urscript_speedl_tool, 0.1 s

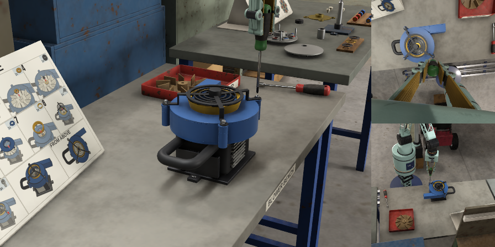R 168 279 1191, 1 100 -1, 67 0 74, 30. Base. Camera 603, 0 40 92, 100 0 0

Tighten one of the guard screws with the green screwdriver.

speedl(in_tool([0.000, 0.000, 0.000, -0.01, 0.00, -1.52]), a=5)
rq_move(255)
set_base([0.000, 0.000, 0.00])
